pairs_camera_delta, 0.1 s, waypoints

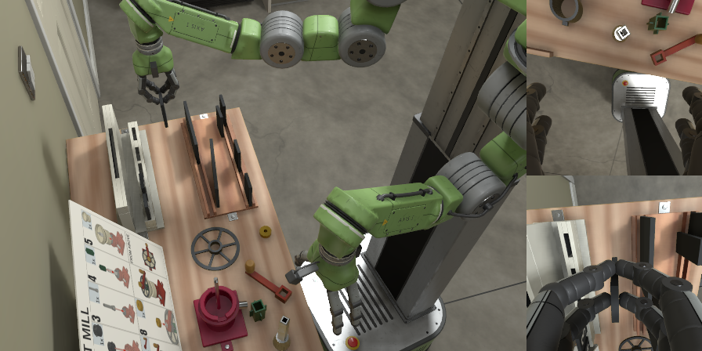R -258 -204 1341, 0 59 80, 97 -18 14, 0, tips 18 -5 146, 18 8 146, -18 11 146, -18 -10 146. L 117 213 997, -2 60 80, -43 -73 53, 126, tips 18 74 147, 18 -74 147, -18 -74 147, -18 74 147. Base. Camera 2009, 2 -60 -80

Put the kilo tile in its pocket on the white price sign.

R: position x=-39 y=+7 z=+18 rotation rx=+0.0 ry=+1.3 rz=+3.2 grip=+1 thumb thumb_x=+0 thumb_y=+3 thumb_z=-1 index index_x=+0 index_y=-5 index_z=-2 middle middle_x=+0 middle_y=-4 middle_z=-2 ring ring_x=+0 ring_y=+5 ring_z=-2 | L: position x=+0 y=+0 z=+0 | base forward=+1 left=+1 turn_left=+0.0
